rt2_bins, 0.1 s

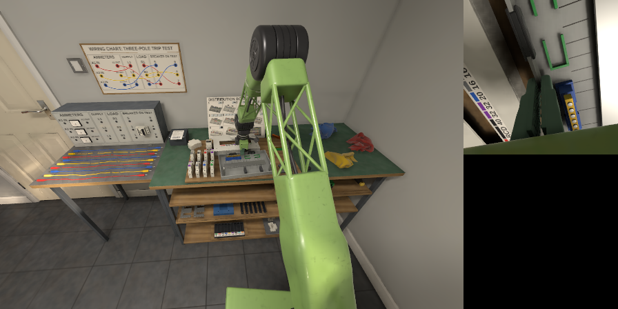R 861 182 35, 10 1 -100, -98 -16 -10, 5. Base. Head 3 38. Camera 27 199 694, 78 4 -62, 6 -100 0

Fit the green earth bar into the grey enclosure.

0 128 128 125 127 132 128 255 128 128 128 128 128
